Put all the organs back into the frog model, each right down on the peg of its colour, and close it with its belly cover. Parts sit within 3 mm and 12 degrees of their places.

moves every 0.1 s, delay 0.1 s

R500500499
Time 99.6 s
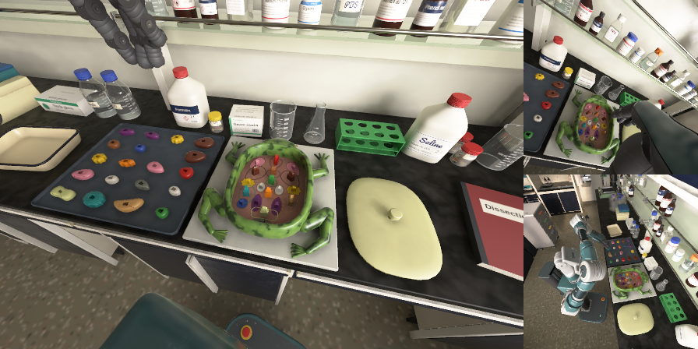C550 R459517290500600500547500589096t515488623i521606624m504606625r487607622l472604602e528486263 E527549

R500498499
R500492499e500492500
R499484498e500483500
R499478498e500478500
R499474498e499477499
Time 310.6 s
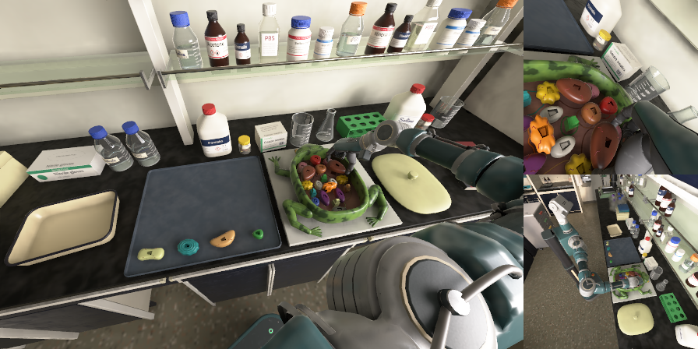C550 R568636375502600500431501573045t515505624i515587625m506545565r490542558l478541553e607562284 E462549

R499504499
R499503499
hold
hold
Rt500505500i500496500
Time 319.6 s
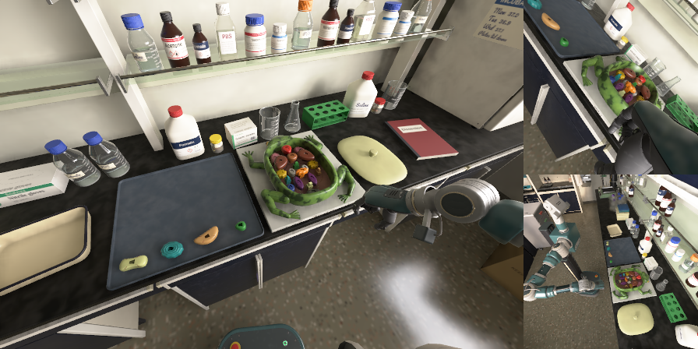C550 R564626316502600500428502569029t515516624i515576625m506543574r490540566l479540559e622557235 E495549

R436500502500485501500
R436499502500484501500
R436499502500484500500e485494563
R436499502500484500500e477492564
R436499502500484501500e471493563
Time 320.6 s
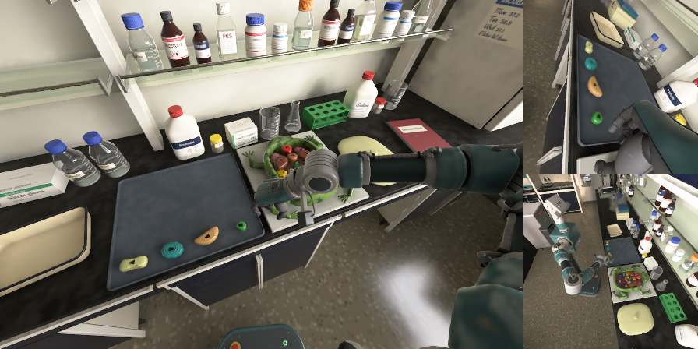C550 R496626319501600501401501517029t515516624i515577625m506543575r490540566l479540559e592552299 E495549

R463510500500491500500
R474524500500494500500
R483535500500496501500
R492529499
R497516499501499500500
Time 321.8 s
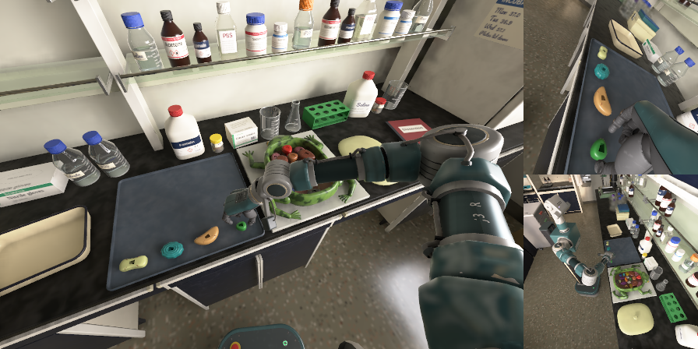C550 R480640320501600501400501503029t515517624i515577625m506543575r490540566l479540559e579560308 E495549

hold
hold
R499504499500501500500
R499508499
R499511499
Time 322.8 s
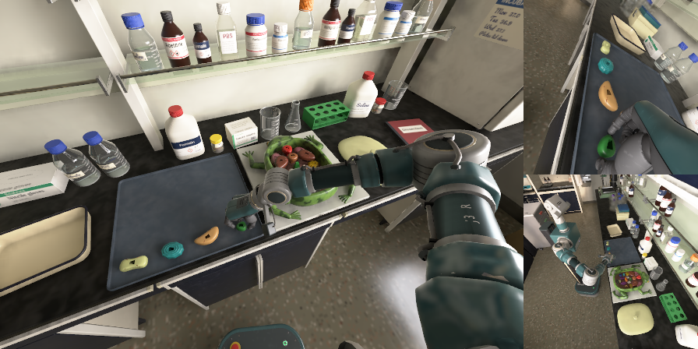C550 R480647320501600501400501504021t515522624i515572625m506543573r490540565l479540558e578563308 E495549

Rt500499500i500501500m500500502r500500501l500500501
Rt500501500i500499500
Rt500503501i500497501
Ri500497500
Rt500504500i500496500
Rt500502499
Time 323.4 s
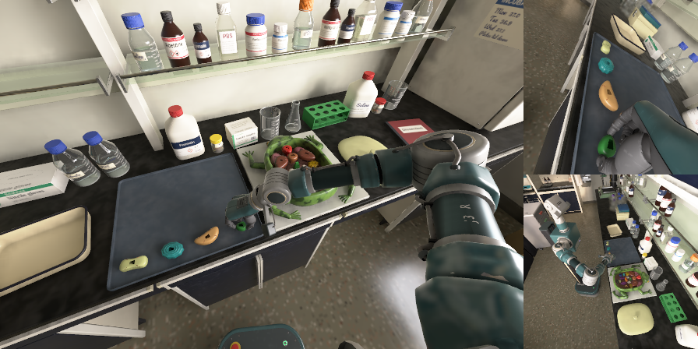C550 R480647320501600501400501504018t515524625i515570625m506543574r490540566l479539559e578563308 E495549

Rt500506499i500494499m500500498r500500499l500500499
Rt500506499i501493499m500500497r500500497l500500497
Rt500507499m500500497
Ri501493499m500500497r500500497
Rm500500497r500500497l501501498
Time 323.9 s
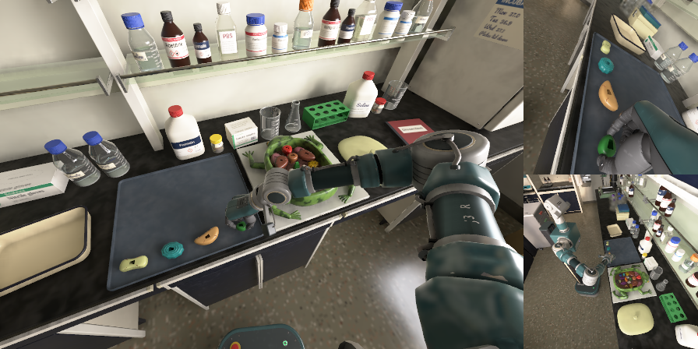C550 R480647320501600501400501504016t515525624i516569626m506543571r490540563l478539556e578563308 E495549

Rm500500497l501501498
hold
R499497499m500500497r500501498l500500498
R499493498
R499487498
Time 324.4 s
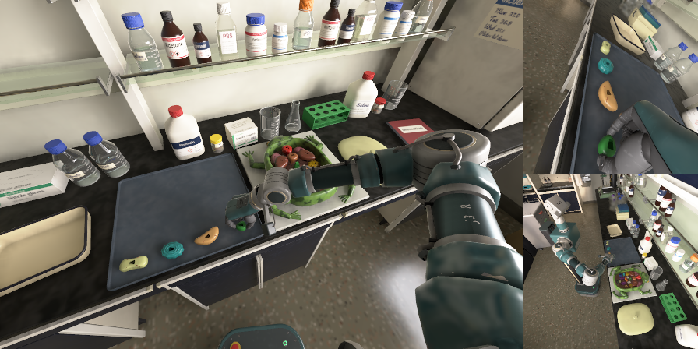C550 R480645320500600501400500504016t515525624i515569626m506543566r490541559l479540553e578563308 E495549

R500482499m500501499r499501499l500501499
R503477503
R507474508
R512473515500499500500
R518474521500498500500
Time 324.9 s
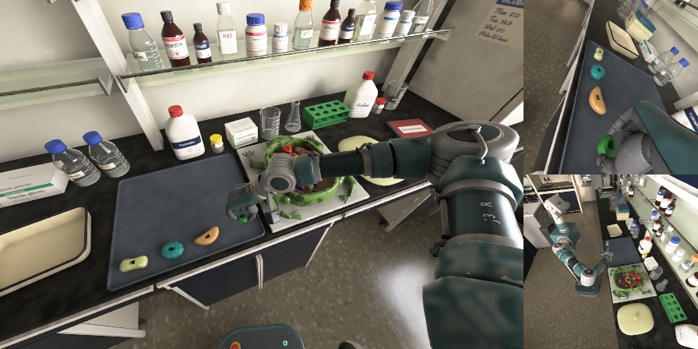C550 R484633324500600501400500504017t515525624i515569626m506544565r490542558l478541553e583556306 E495549

R524479529500498500500
R529486535499498500500
R532492540499497500500e511504492
R534496542500496500500e505505496
R535498543500497499500
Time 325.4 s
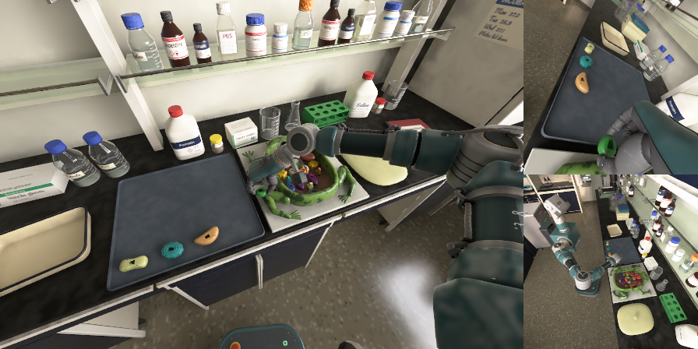C550 R500626344500600500400500499017t515525624i515569626m506544565r490542558l478541553e589557302 E495549

R536499543500497499500
R536499544500497500500
R536500543500497500500
R533501540501497500500
R530502537501497499500e480505513
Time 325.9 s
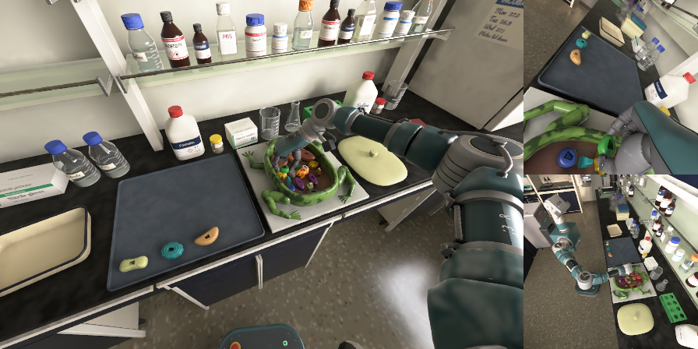C550 R520626367499600499400499493017t515525624i515569626m506544565r490542558l478541553e585562304 E495549

R525502531500497499500e477503513
R521503525e477505513
R515505517
R509506511501499499500
R504507505
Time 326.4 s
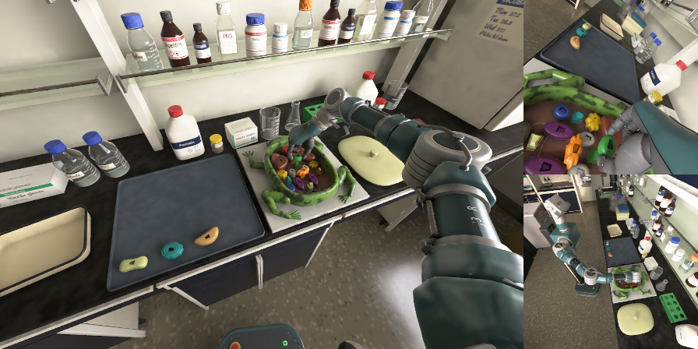C550 R530629380500600499401500490017t515525624i515569626m506544565r490542558l478541553e575564309 E495549

R501509500t501507498
R499508498
R499505498
hold
R499500499
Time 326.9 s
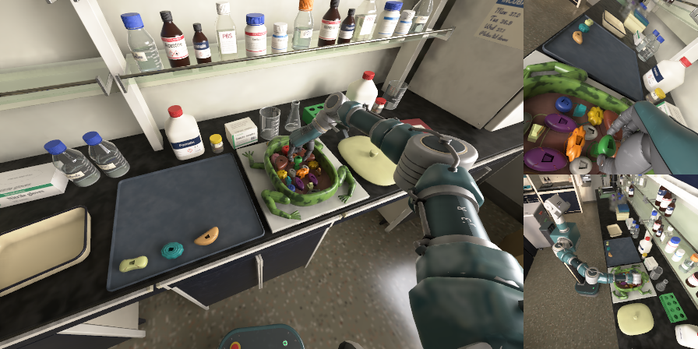C550 R531632380500600499401500489017t515525624i515569626m506544565r490542558l478541553e574566310 E495549

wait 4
R499498498
hold
hold
hold
R499502498500501500500
R499504499500502500500
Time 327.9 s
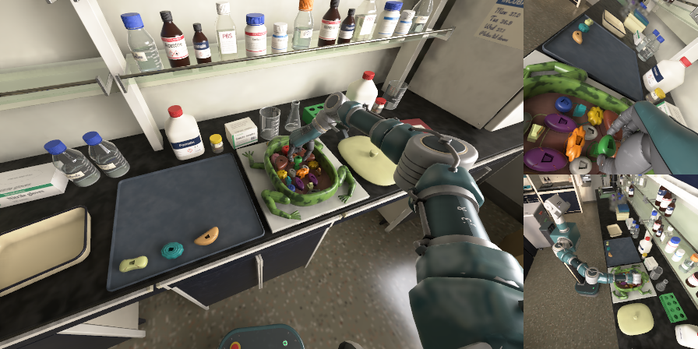C550 R531632380500600499401500490017t515525624i515569626m506544565r490542558l478541553e574567310 E495549

R500505499
R499504498
R499504498
R499504498
R499505498
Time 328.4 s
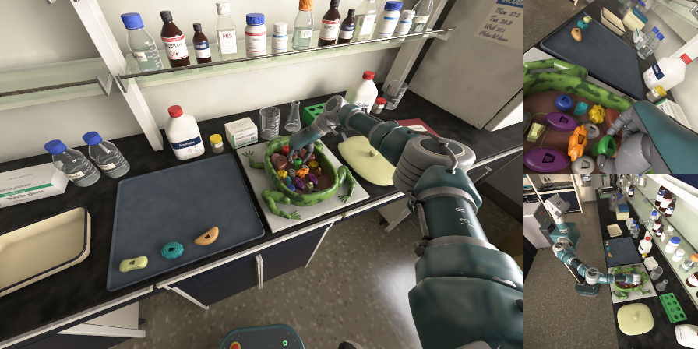C550 R531635380500600499400500491017t515525624i515569626m506544565r490542558l478541553e573568310 E495549

R499505499
R499504499
R499503498
hold
hold
